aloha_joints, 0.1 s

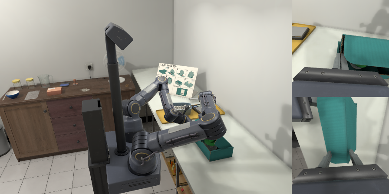R joints 17 56 68 96 -77 82 -21, 502 -56 189, 23 0 -97, 97 0 23, 58. L joints 31 69 56 132 -153 86 111, 498 105 118, 86 1 -50, 3 -100 2, 1. Torso joints 582. Base. Camera -96 -1046 935, 19 88 -43, 97 -23 -4
[0.540, 1.198, 0.982, 2.301, -2.665, 1.495, 1.936, 0.01, 0.295, 0.979, 1.193, 1.674, -1.337, 1.438, -0.371, 0.53, 0.582, 0.000, 0.000, 0.000]

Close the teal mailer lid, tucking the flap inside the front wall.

[0.541, 1.200, 0.980, 2.302, -2.673, 1.495, 1.940, 0.00, 0.298, 0.979, 1.192, 1.675, -1.339, 1.435, -0.371, 0.53, 0.582, 0.000, 0.000, 0.000]
